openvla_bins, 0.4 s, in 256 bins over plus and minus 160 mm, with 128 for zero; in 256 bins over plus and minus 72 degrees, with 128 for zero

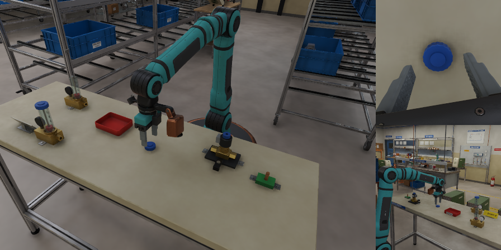R -146 48 918, -5 82 57, 40 -51 76, 64. Base. Camera 620, 5 -82 -57

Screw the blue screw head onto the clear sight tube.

127 145 140 128 128 128 149 128 128 128
